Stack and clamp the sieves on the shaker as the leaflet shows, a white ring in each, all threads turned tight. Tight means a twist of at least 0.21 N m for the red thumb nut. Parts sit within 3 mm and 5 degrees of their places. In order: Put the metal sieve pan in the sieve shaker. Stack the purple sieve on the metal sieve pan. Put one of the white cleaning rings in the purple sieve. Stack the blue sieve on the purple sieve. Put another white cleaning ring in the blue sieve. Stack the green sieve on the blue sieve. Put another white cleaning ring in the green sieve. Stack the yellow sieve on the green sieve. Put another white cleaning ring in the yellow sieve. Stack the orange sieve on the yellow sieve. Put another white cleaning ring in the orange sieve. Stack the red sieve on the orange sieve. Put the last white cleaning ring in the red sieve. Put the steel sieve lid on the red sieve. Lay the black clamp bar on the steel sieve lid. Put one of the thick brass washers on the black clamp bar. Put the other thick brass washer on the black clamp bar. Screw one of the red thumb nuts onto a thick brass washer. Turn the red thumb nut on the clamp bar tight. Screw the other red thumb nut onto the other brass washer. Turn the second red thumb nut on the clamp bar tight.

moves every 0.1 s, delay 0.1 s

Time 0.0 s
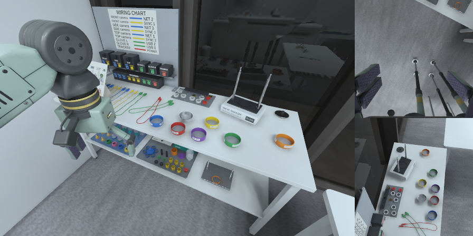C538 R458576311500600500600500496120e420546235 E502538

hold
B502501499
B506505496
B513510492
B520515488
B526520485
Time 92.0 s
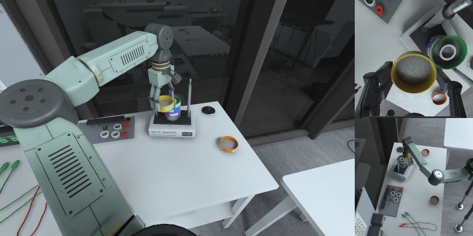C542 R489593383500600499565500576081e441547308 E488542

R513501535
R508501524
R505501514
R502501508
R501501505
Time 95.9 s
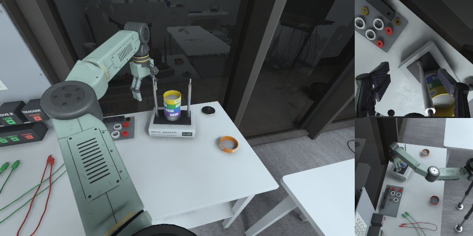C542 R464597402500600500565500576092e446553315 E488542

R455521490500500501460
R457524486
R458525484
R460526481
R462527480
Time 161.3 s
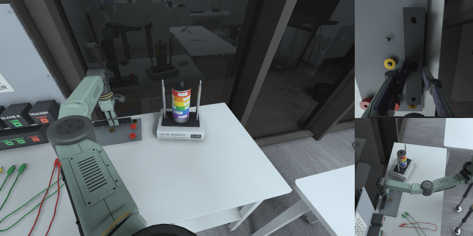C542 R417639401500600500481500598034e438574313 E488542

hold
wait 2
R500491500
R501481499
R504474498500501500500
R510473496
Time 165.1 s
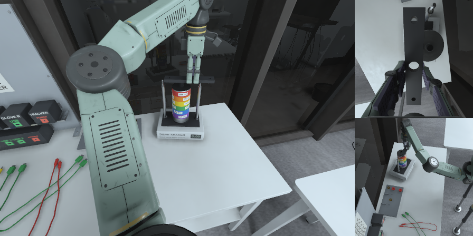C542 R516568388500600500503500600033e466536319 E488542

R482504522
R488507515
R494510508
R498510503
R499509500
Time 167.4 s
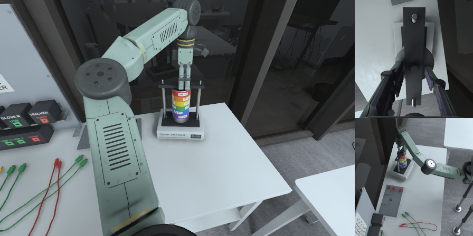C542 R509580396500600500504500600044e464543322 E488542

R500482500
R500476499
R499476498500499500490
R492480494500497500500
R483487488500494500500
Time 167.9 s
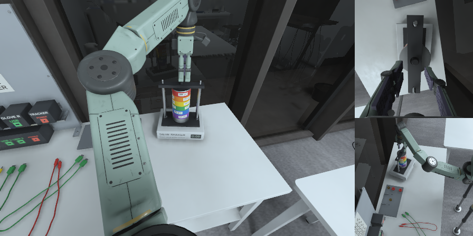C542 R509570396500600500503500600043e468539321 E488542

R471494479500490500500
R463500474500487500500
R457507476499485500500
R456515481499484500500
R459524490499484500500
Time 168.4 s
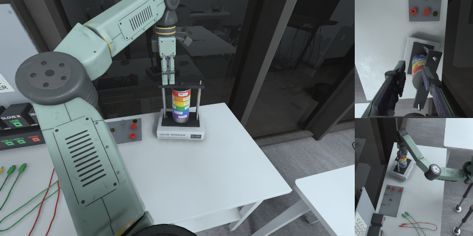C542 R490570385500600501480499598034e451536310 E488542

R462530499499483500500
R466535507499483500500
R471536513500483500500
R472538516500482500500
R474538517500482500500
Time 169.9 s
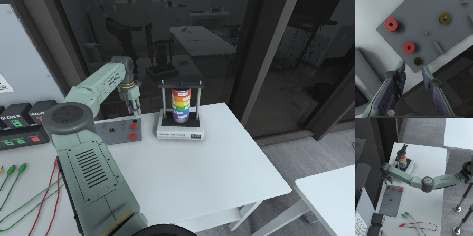C542 R445627404500600499411500546034e440565314 E488542

R496505504
R498503501500499501500
R499502500
R500501500500500500500
R500500500
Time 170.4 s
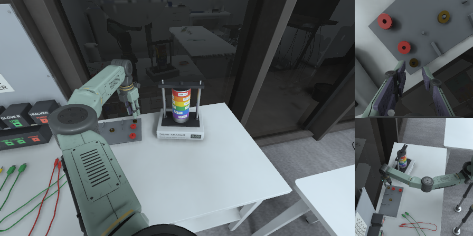C542 R443630406500600500410500544034e441567315 E488542

hold
R500501500
R500509500
R500518500
R499521500
R500520500
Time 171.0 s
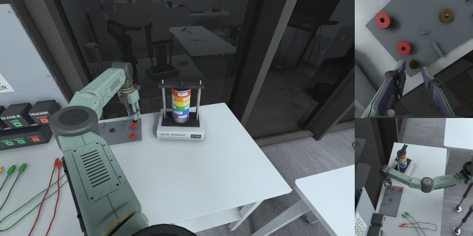C542 R443634406500600500410500544034e441569315 E488542

R500516500
R500510500
R500505500
hold
hold
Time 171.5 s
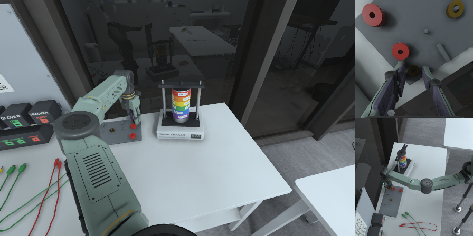C542 R443641406500600500410500544034e440573316 E488542

R500500500500500500481
hold
hold
hold
hold
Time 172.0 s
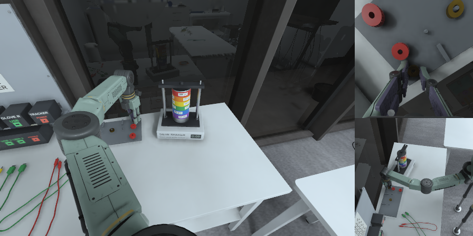C542 R443641406500600500410500544022e440573316 E488542

hold
hold
R500500500500500500490
hold
hold
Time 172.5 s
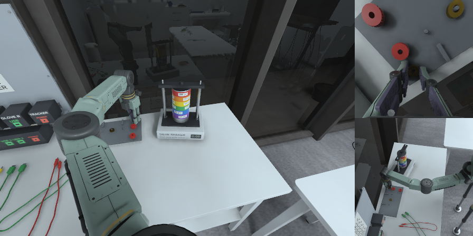C542 R443641406500600500410500544021e440573316 E488542

hold
hold
R500492500
R500482500
R501472500500503500500
R504466499500506500500
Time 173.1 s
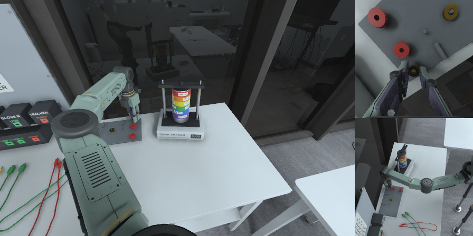C542 R443636406500600500410500544021e440571315 E488542

R509463499500511500500
R513464499500517500500
R515465499500519500500
R515468498499518500500
R515470498499518500500
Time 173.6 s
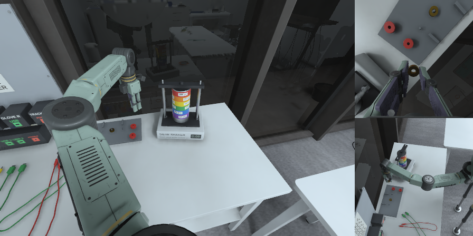C542 R449616405500600501425499567021e442561315 E488542

R515471499500519500500
R514473499500518500500
R513473499500519500500
R513473499500519500500
R513474499499518500500
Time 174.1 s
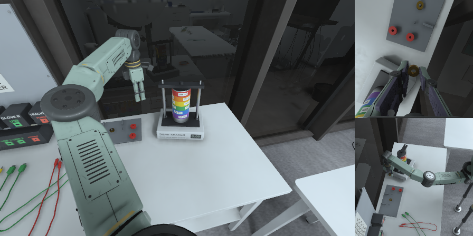C542 R457601404500600501454499589021e445554315 E488542

R513474499499518500500
R513475498500518500500
R513473498500519500500
R513474499500518500500
R514474499500518500500
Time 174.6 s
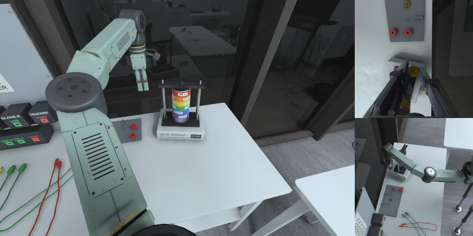C542 R464586403500600500488500599021e451548317 E488542

R516474499500518500500
R517475498500518500500
R521475498500519500500
R524478498500519500500
R528480497499518500500
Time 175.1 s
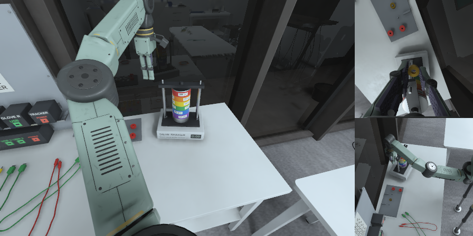C542 R474572402500600500524500597021e458542318 E488542

R533484497499518500500
R537488496500518500500
R543493496500514500500
R548497495500507500500
R552501495500503500500
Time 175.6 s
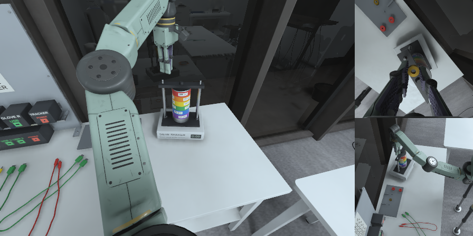C542 R495565400500600500551500586021e468539321 E488542

R552503495
R546504496
R539504496500500499500
R527503497
R517501498
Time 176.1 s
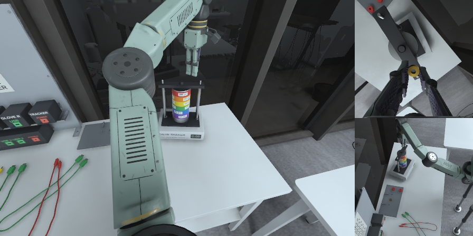C542 R520567398500600500553500585021e478539324 E488542

R509500499
R505500500
hold
hold
hold
R505507497
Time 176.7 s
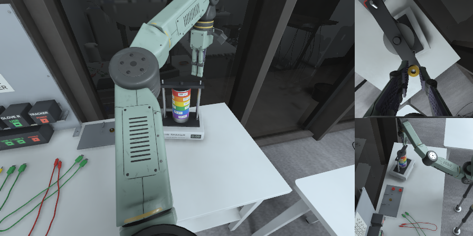C542 R524567398500600500553500585021e481539325 E488542

R509514495e493501499
R506514496
R502511498
R501511500
R500511500
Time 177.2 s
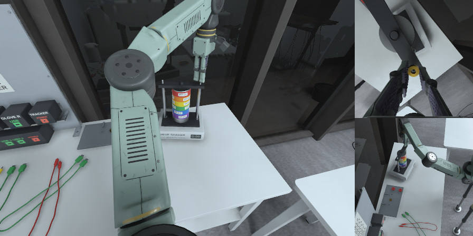C542 R526573396500600500553500585021e478540325 E488542

R500510500
R500507500
R500504500
hold
hold
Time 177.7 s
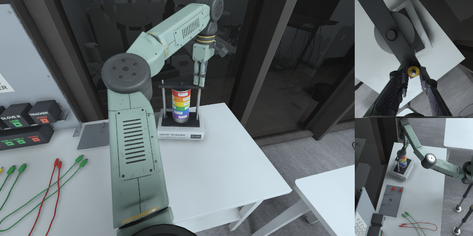C542 R526577396500600500553500585021e476542325 E488542

R500501500500500500511
hold
hold
hold
R500495500
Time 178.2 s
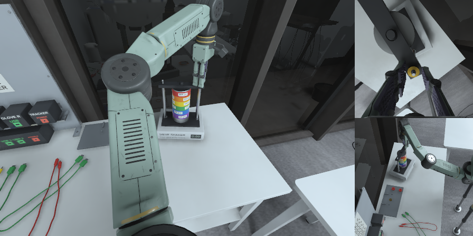C542 R526578396500600500553500585032e476542325 E488542

R500487500
R499481499
R497480498
R488487494
R476496487
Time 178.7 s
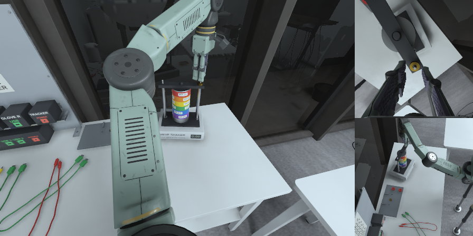C542 R525570395500600500553500585032e478539325 E488542

R465505481
R458511477
R455515476
R454517479
R452520483
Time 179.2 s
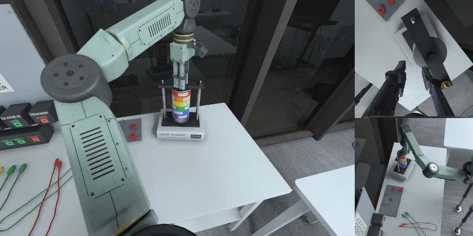C542 R504574384500600501553499585032e456539315 E488542

R452523488
R451526492
R453527497
R453529502
R455530505
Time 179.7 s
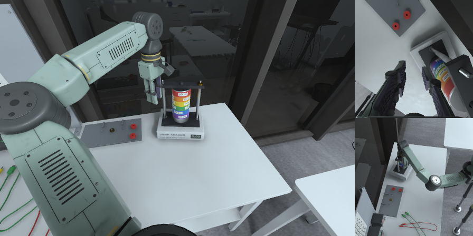C542 R478588380500600500553499585032e436546303 E488542

R456530506
R455531506
R455531506
R456531506
R457530507
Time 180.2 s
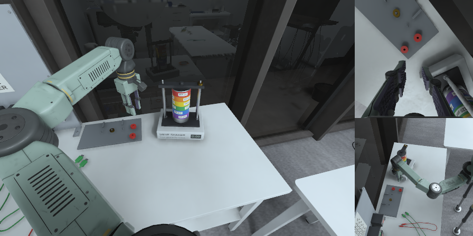C542 R453605383501600500553500585032e428556298 E488542

R456530507
R456530507
R456530506
R459528506
R464525506
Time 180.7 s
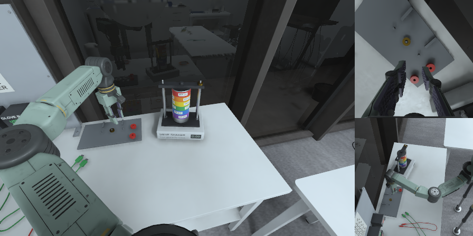C542 R428622386501600500553500585032e424566296 E488542

R474518505
R483512503
R491506502
R495503501
R498501500
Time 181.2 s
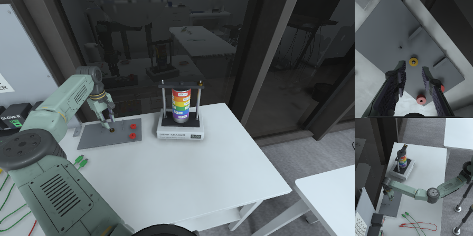C542 R417630388501600500553500585032e425571298 E488542

R499500500
hold
hold
R500509501
R500519501
R500523501
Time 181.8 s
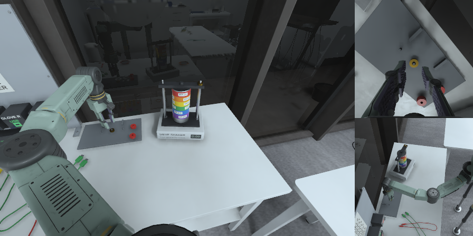C542 R417631388500600500553500585032e425572298 E488542

R500521500
R500516500
R500511500
R500505500
hold
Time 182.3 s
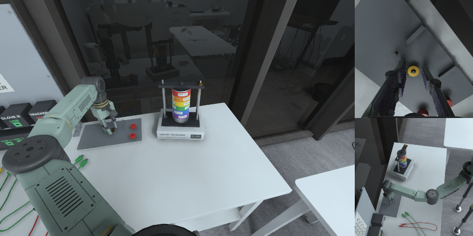C542 R417641389500600500553500585032e424577298 E488542

hold
R500500500500500500482
hold
hold
hold
hold
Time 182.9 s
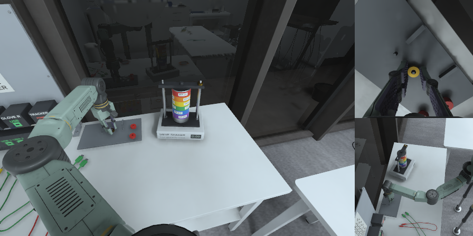C542 R417642388500600500553500585022e424577298 E488542

hold
hold
R500500500500500500490
hold
hold
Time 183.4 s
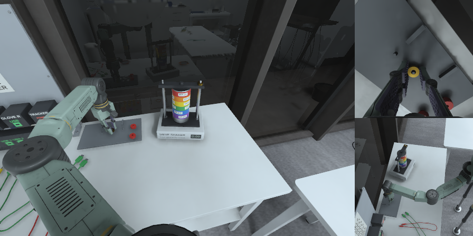C542 R417642388500600500553500585022e424577298 E488542

hold
hold
R500492500
R500483500
R501474500
R504470501
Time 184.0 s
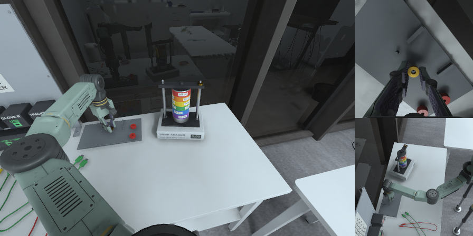C542 R417637388500600500553500585021e424575298 E488542

R513465502
R524462504
R531462505
R535462505
R537460506
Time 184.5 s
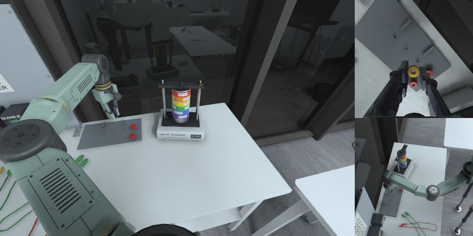C542 R428617390500600500553500585021e427565300 E488542

R536461505
R536462506
R536462506
R536461505
R536461505
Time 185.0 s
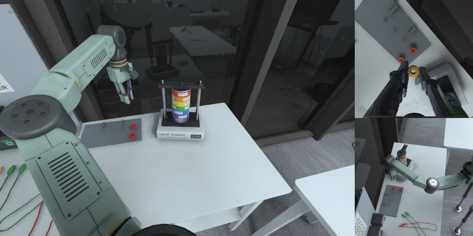C542 R449595393500600500553500585021e435554305 E488542

R536462506
R537463507
R539464506
R540468506
R537476506
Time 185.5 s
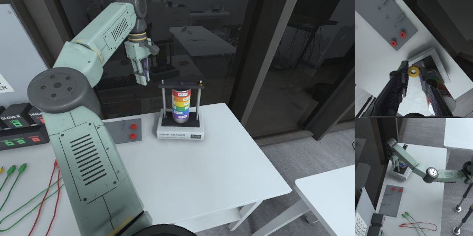C542 R469574397500600500553500585021e448544313 E488542

R533483505
R522491503
R514497502
R508499502
R505500502
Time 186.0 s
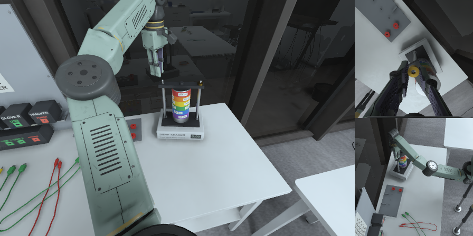C542 R483567399500600500553500585021e460540318 E488542

hold
hold
hold
R504507497
R508513495
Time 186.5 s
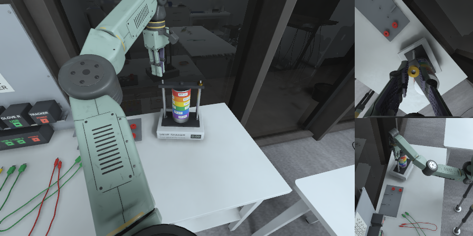C542 R484568399500600500553500585021e460540318 E488542

R506514497
R503512499
R501511500
R500510500
R499509500
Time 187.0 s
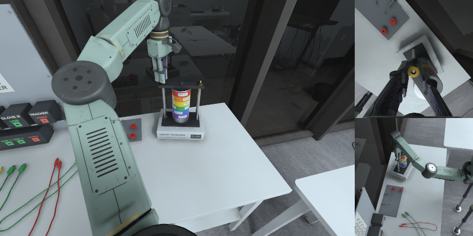C542 R486575398500600500553500585021e456543318 E488542

R499508500
R500504500
hold
hold
R500501500500500500511
hold
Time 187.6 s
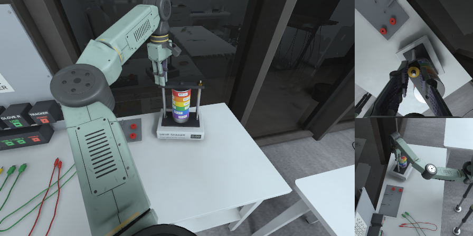C542 R486577398500600500553500585021e455544317 E488542

hold
hold
hold
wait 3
R500491500
R500482500
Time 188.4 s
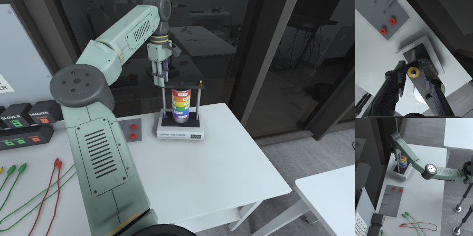C542 R486578398500600500553500585033e455544317 E488542

R498477500
R494479499
R489488499
R484501498
R478518498
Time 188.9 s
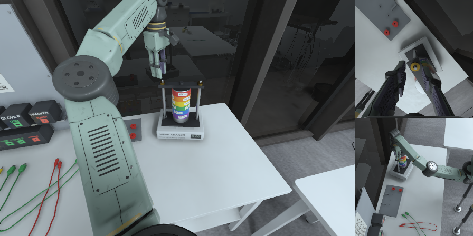C542 R484568397500600500553500585033e458540317 E488542

R474531498
R472540498
R473543498500499500506
R473545498500495500500
R474545497500489500500
